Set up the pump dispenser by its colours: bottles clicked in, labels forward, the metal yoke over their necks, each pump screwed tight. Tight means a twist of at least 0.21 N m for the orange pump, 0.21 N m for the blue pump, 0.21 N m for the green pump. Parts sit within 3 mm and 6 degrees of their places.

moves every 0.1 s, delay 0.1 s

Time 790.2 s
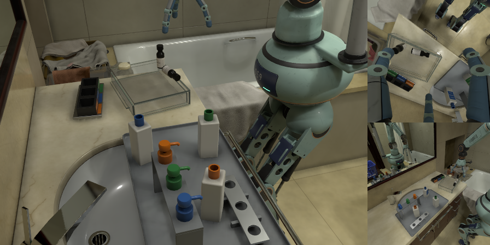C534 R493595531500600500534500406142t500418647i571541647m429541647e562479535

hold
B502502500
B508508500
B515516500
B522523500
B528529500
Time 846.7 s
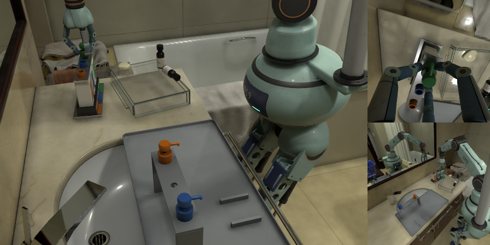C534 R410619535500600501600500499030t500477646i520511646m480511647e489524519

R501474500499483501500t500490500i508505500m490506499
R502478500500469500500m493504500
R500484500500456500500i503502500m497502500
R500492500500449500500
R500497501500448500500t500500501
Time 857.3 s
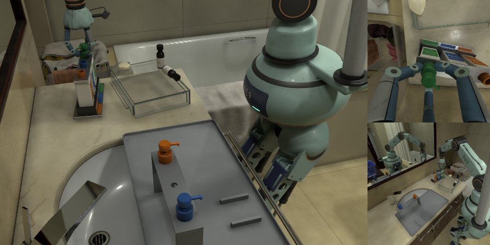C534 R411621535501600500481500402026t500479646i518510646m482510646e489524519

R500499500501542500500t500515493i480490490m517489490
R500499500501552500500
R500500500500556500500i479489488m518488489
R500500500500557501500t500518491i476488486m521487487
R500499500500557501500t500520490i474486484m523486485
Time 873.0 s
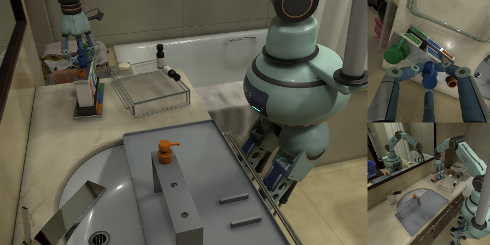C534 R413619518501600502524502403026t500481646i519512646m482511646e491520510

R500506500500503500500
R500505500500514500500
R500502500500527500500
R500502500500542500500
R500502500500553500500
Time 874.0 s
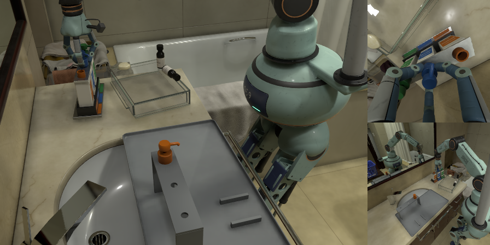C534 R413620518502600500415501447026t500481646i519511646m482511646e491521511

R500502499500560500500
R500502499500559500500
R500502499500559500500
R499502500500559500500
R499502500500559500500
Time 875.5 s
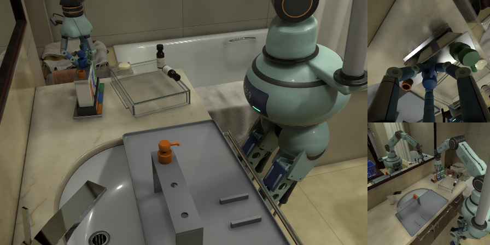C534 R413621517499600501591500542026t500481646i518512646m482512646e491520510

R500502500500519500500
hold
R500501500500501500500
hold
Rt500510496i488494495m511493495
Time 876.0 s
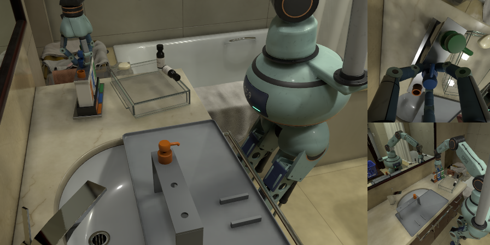C534 R413621518499600501599501510026t500481646i519512646m482512646e491520510

Rt500503499i496498499m504497499
R500499500t500499500i501500500m499501500
R500494500t500497500i503501500m497502500
R500489500500499500500t500495500i504502500m496503500
R501480500500492500500t500487500i510506500m490505500
R501474501499483500500t500489500i508504500m492503500
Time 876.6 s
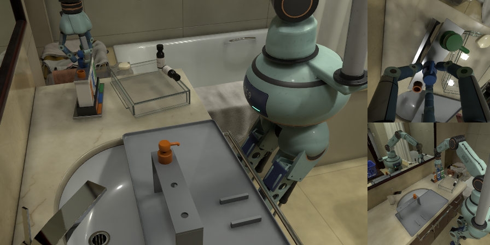C534 R413617517499600501599501512034t500476646i522513646m479514646e492519510

R501477501499469500500t500493500i505503500
R500484500500456500500i501500500
R500492500500449500500
R500497500500448500500
R500499500500447500500
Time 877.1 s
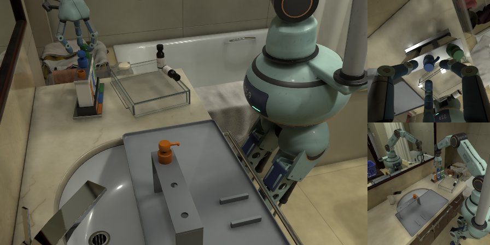C534 R413608518499600500566501576050t500467646i529517646m472517646e495515510

R500500500500447500500
R500500500500448500500
R500500500500448500500
R500500500500447500500
R500501500500447500500
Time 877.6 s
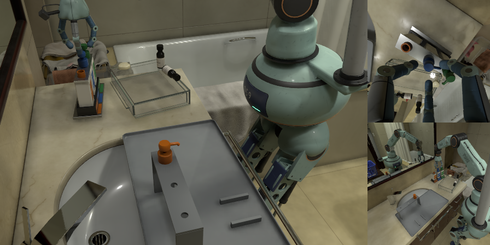C534 R413608518499600499472500596050t500467646i529516646m471517646e495515511

R500501500500447500500
R500500500500447500500
R500500500500447500500
R500500500500448500500
R500500500501447500500
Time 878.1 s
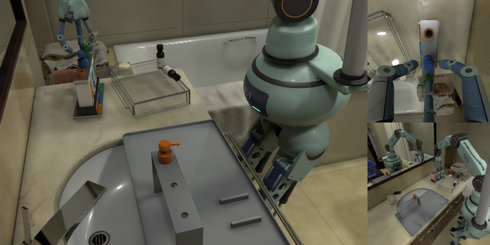C534 R413608518500600499404500527050t500467646i529516646m471517646e494515511

R500500500501447500500
R500500500500448500500
R500500500500449500500
R500500500500457500500
R500500500500468500500
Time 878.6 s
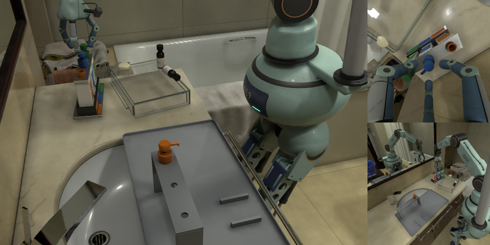C534 R413608518500600500424500436050t500467646i529516646m471517646e494515510

R500500500500482500500
hold
hold
R500507500500495500500t500505500i496498500m504498500
R500514500500490500500
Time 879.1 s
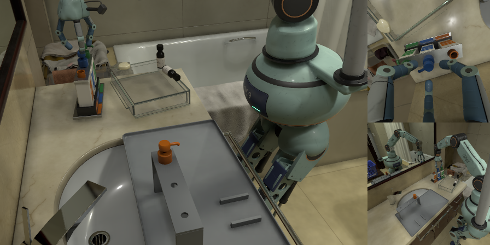C534 R413609518500600500441500419050t500467646i528516646m471517646e494515510

R500519500500492500500i496498500m504498500
R500522500t500504500i496498500m504498500
R500519500t500504500i496498500m504498500
R500514500t500504500i496498500m504498500
R500508500t500504500i496498500m504497500
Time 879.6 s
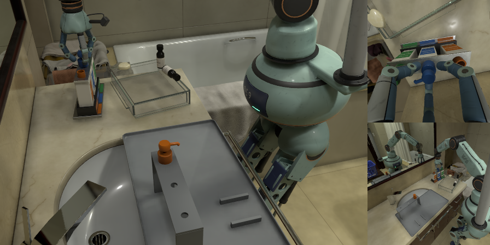C534 R413619518500600500449500414036t500475646i523513646m477513646e492519510

Rt500504500i496498500m504497500
Rt500504500i496497500m504497500
Rt500499500i496497500m499500500
Rt500507497i491494496m509494496
R500501500500502500500t500515493i481489489m519489489
R500501500500513500500t500517493m521488489
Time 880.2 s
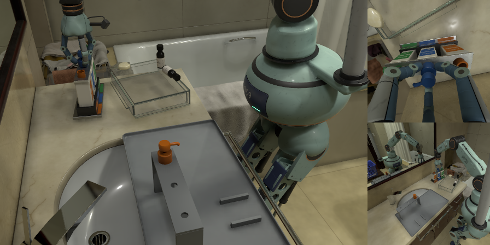C534 R413620518500600500449500414028t500478646i518511647m481511646e491520510

R500500501500525500500t500515493m518489490
R500500501500539500500
R500500500500548500500i482491490
R500500500500553500500t500515493i480491489m518487489
R500500500501554500500t500517492i478489487m521485487
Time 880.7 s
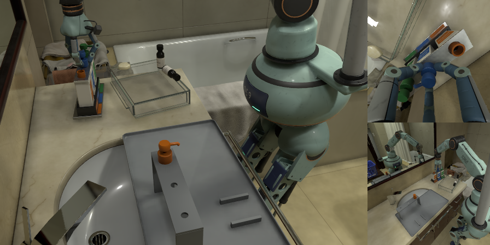C534 R413620518500600500407500462026t500479646i518510646m482512646e491520510

R500500500501554500500t500519491i476488485m523484485
R500500500500554500500t500520490i475487484m524483484
R500500501500553500500
R500500501500553500500
R500500500500553500500
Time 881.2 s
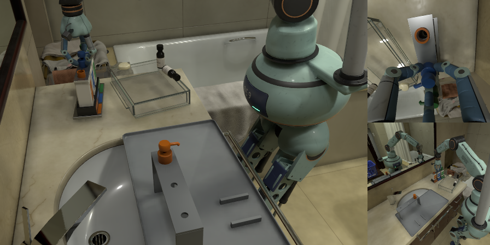C534 R413620518501600501420500560025t500479646i518510646m482511646e491520510

R500500500500552500500
R500500500501552501500
R500500500501554501500
R500500500500554500500
R500500500500554500500
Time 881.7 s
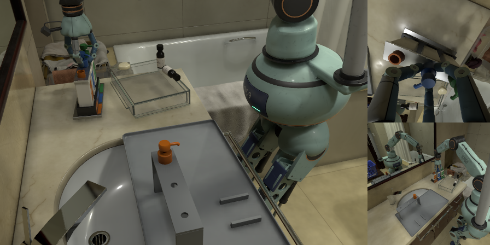C534 R413621518500600501507499600025t500479646i518510646m482511646e491520510

R500500500500554500500i475488485
R500500500500553500500
R500500500501552500500
R500500500501552500500
R500500500500544500500m523482484
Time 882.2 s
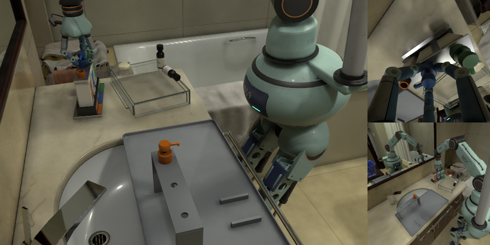C534 R413621518501600500592499540025t500479646i518510646m482511646e491520510

R500500500500534500500
R500500500501519500500t500517492i478490487m520484487
Ri478490488
hold
hold
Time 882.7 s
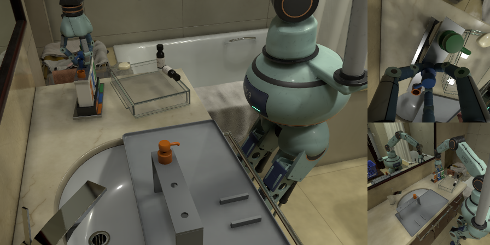C534 R413621518501600501600499509026t500479646i517511646m481510646e491520510

R500498500t500509497i489495495m511492495
R500497500t500501500i500499500m501500500
R500493500t500498500i502501500m498501500
R500487500500499500500t500496500i503502500m497502500
R500481500500492501500t500490499i509505499m492504499
R500478500500483501500t500490500i509505500m492505500
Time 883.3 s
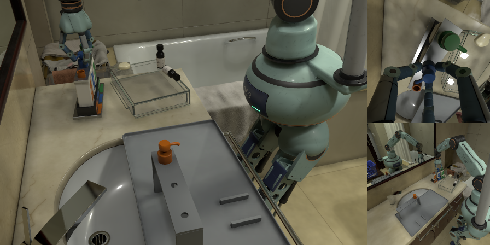C534 R413616518500600501599500514035t500474646i521513646m478513646e492518510

R501481500500469500500t500493500
R500486500500456500500
R500492500500448500500
R500497500500445500500
R500499500500445500500
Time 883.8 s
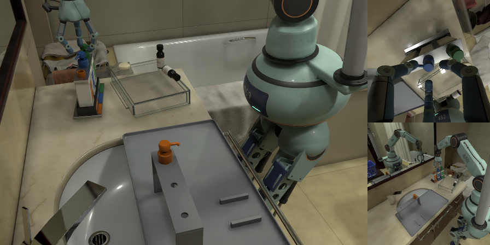C534 R413609518499600501566500576050t500467646i528516646m472517646e494515510

R500500500500443500500
R500500500500443500500
R500500500500443500500
R500500500500443500500
R500500500500444500500
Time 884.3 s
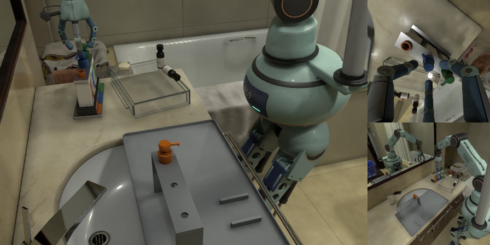C534 R413609518499600500465500594050t500467646i528516646m472517646e495515510

R500500500500444499500
R500500500500444499500
R500501500500444500500
R500500500500444500500
R500500500500444500500
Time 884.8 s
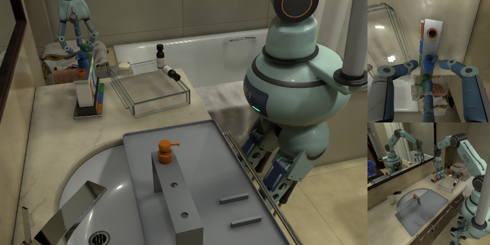C534 R413609518500600500401500516050t500467646i528516646m472517646e494515511

R500500499500443500500
R500500500500443500500
R500500500500443500500
R500500500500444500500
R500500500500445500500
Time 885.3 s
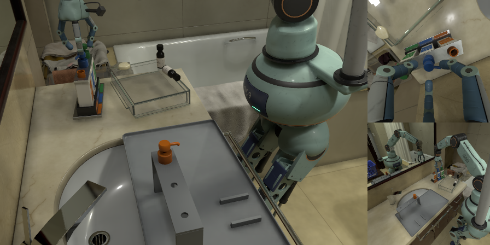C534 R413609518501600500440500420050t500467646i528516646m472517646e494516511

R500500500500455500500
R500500500500465500500
R500500500500482500500
R500500500500494500500
hold
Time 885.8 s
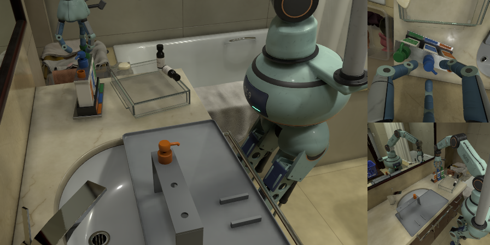C534 R413609518501600500498500400050t500467646i528516646m472517646e494516510

hold
R500506500500495500500t500504500i496498500m504498500
R500514500500490500500
R500520500500492500500t500504500i496498500m504497500
R500522500t500504500i496498500m504497500
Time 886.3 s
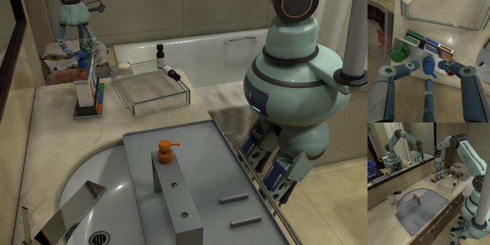C534 R413613518501600500507500400043t500470646i526515646m475515646e493517510

R500519500t500504500i496498500m504497500
R500514500t500504500i496498500m504498500
R500507500t500504500i496498500m504498500
Rt500504500i496498500m504498500
Rt500504500i496497500m504498500
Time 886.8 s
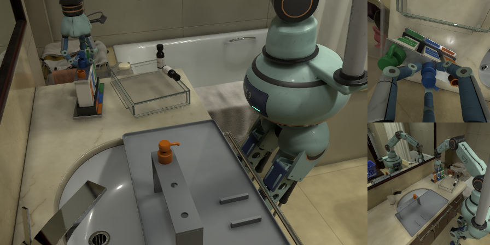C534 R413621518501600500508500400031t500476646i520512646m480512647e491520511

Rt500502500i496497500m499500500
Rt500503499i495497498m505497498
R500501500500502500500t500512495i486491492m516491492
R499501500500513500500t500515493i482489489m521488489
R499500500501525500500
R500500500501539500500i482491490m518489490
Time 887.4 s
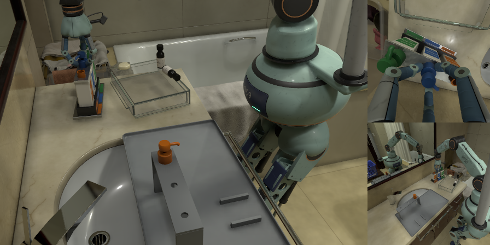C534 R413621518501600500495500400026t500479646i518510646m483511646e491520510

R500500501500549500500m516489490
R500500501500552500500t500515493i480492489m518488489
R500500500500553500500t500517492i477490488m520486488
R501500500501554501500t500519491i475488485m522485486
R501500500501553500500t500520490i474488484m523484485
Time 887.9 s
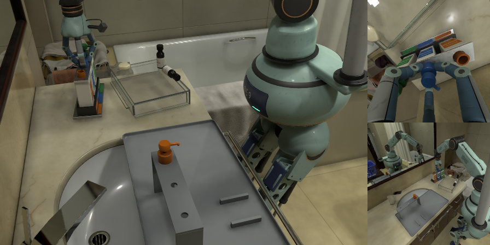C534 R413621518501600500423501436025t500479646i518510646m483511646e491521511

R500500500500554500500
R500500500500554500500m523484484
R500499500500553501500
R500499500500553501500
R500500500500553500500
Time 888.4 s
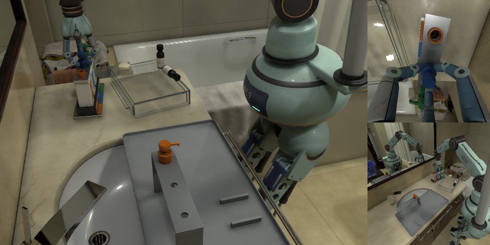C534 R413621518500600500405500532025t500479646i518510646m483511646e491520510

R500500500500554500500
R500499500501552500500
R500499500501554500500
R500500500500553500500
R500500500500554501500
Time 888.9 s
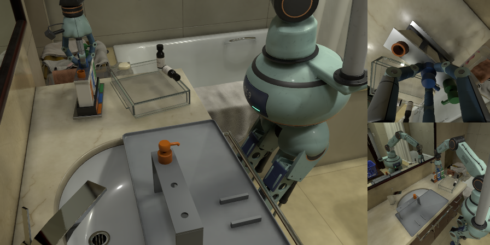C534 R413621518501600501476500597025t500480646i518510646m483511646e491520510

R500499500501554500500
R500499500501552500500
R500500500500545500500
R500499500500536500500
R500499500500527500500t500517492i477490487m520485487
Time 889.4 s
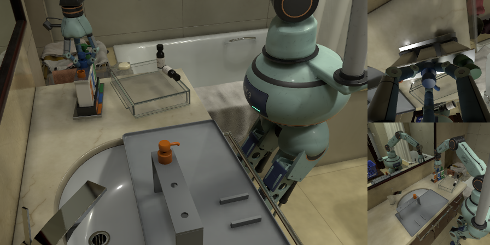C534 R413621518501600500565499576025t500480646i518510646m483511646e491520510

R500499500500519500500t500513494i481494491m515487491
R500499500501513500500t500515493i478493489m517485489
R500499500501510500500t500517491i475492486m519483486
R500499501500507500500t500519490i472491484m521481484
R500499501500506500500
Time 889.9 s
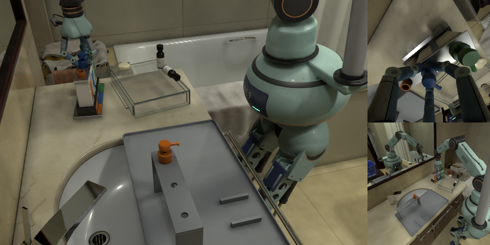C534 R413621518501600501587499549025t500480646i519509646m484512646e491521510

R500499501500506500500
R500499501500505500500i472492484m520480485
R500499501500505500500
R500499501500506500500
R500499501500506500500
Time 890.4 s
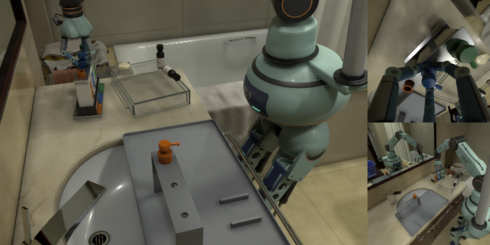C534 R413621518501600501591499541025t500480646i519509646m484512646e491521510

R500499501500505500500i471493484m519479485
R500499501500505500500
R500499501500506500500i470494484m519478485
hold
hold
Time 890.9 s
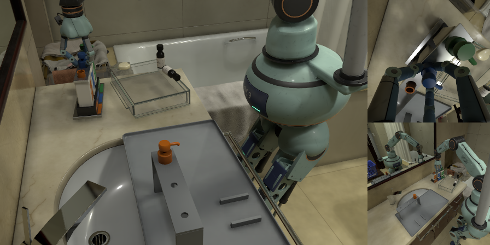C534 R413621518501600500595499533025t500480646i519508646m484512646e491521510

R500499500t500514493i478492488m517485489
R500499500500500500500t500505498i492499497m505494497
Rt500499500i501501500m499500500
Rt500497500i502502500m497501500
Rt500495500i503503500m496502500
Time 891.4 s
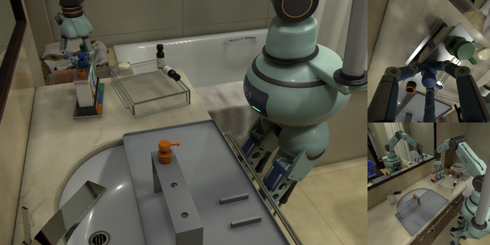C534 R413621518501600500594499533027t500479646i520508646m484513646e491521510

Rt500493500i504505500m493501500
Rm493501500
Rt500497501m495500501
R500494500t500489501i510507501m489505501
R500482500t500485500i513509500m486507500
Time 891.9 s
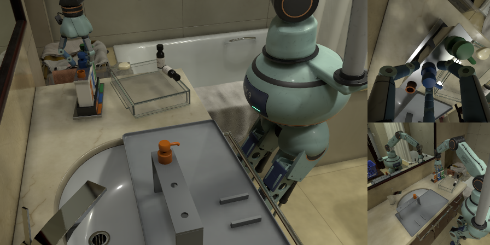C534 R413621518501600500595499532041t500471646i525513646m476515646e491521510

R502472496500499500500t500487500
R506467490500496500500
R514470478500487500500
R522477463500476500500
R526485456500466499500
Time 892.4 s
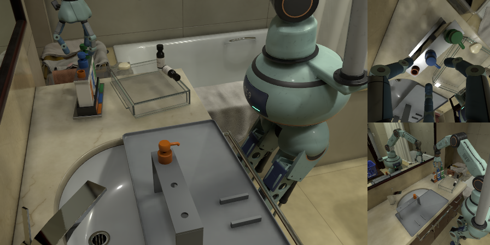C534 R416607513500600500591500541071t500457647i537522646m462522646e497512508

R526490455500457499500
R524495459500453500500
R523498461500452500500
R523499463500452499500
R523499463499452499500
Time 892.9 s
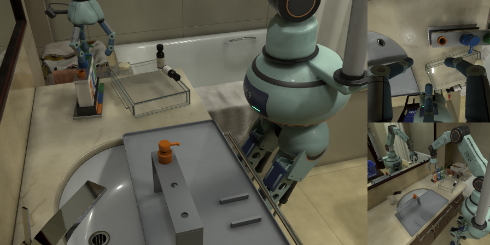C534 R430602489499600501534499594071t500457647i538522646m462522646e508501498

R523500461499451499500
R523501462500452500500
R522501462500452500500
R523502461499451499500
R523502462499451499500
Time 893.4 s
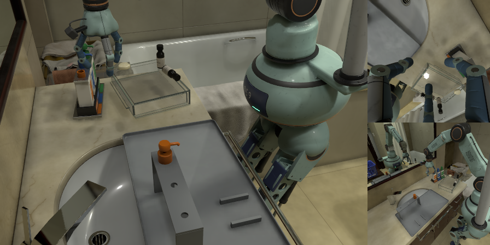C534 R443602469499600501446498584071t500457647i538522646m462522646e515496490

R523502462500451499500
R523502462500452500500
R523503462499452500500
R523503462499451499500
R522503462500452499500
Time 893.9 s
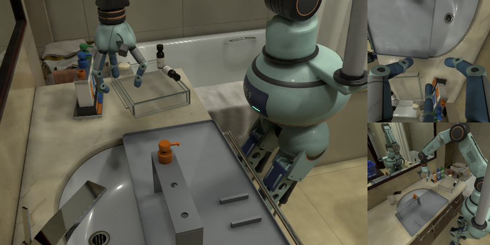C534 R456604447499600500400499506071t500457647i538522646m462522646e521495483

R522503462500452500500
R523503461500451500500
R524503461500452499500
R526504457500452499500
R527505455499458500500
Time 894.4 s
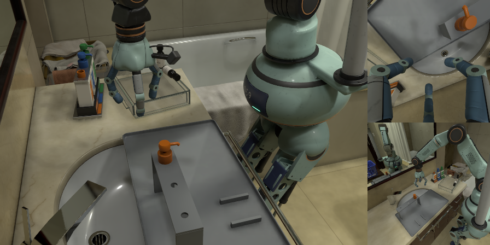C534 R469605426500600501435500424071t500457647i538522646m462522646e525496474

R528506454499467500500
R524506459500478500500
R517508470500490499500
R510506483499497499500
R504502494499499500500
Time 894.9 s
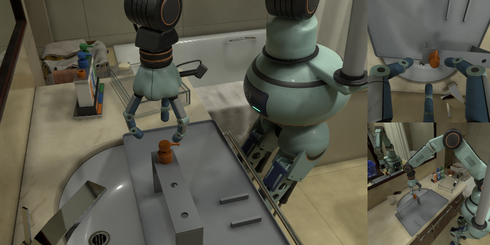C534 R482609404500600501483501401071t500457647i538522646m462522646e528501463

R501500499
hold
hold
R500513500t500512500i490494500m510494500
R500526499
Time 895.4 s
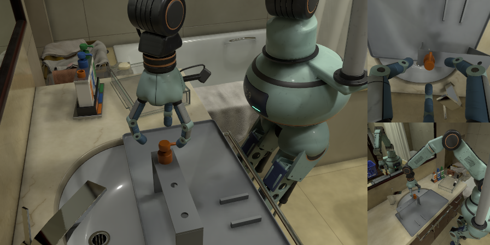C534 R483610403500600500484500401071t500457647i538522646m462522646e528501462

R499529499t500512500i490494500m510494500
R500526500t500512500i490494500m510494500
R501517500t500512500i490494500m510494500
R500508500t500505500i490494500m510494500
R500503500t500505500i496497500m504498500
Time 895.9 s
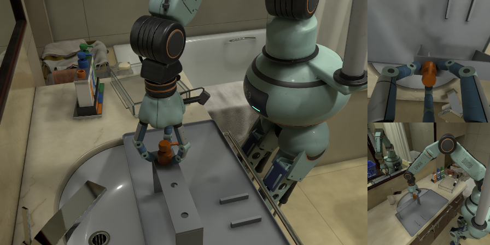C534 R483622402500600500484500401037t500475647i524514646m476514647e525506458

Ri496498500m504498500
Rt500505498i496498498m504498498
Rt500507497i491495496m509495496
Rt500509496i489493494m512493494
Rt500509496i489493494
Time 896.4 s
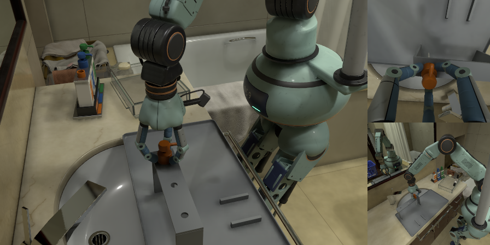C534 R483623402500600500484500401027t500479646i519511646m481511646e524507457

hold
Ri490494495m511495495
hold
hold
R500487500
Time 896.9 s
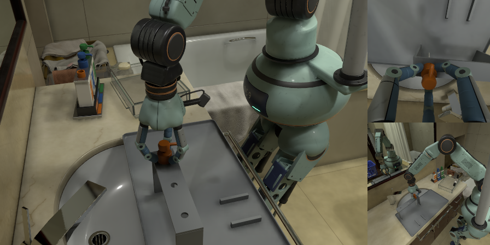C534 R483623402500600500484500401026t500480646i518511646m481511646e524507457

R500472500
R500457500
R500449500
R500449500t500509496i488493495m512494494
R499457502t500511495i487492493m514493493
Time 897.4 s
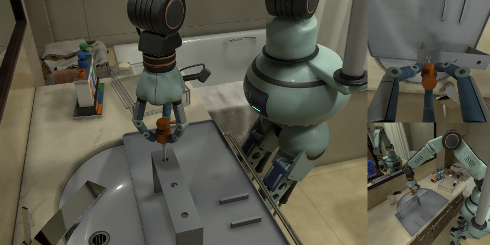C534 R483606402500600500484500401026t500480646i518511646m481511646e529500463

R493470511501501500500t500512495i485491493m515492492
R485482522501502500500
R476488535500504499500
R470492544500506499500
R466494550500508500500
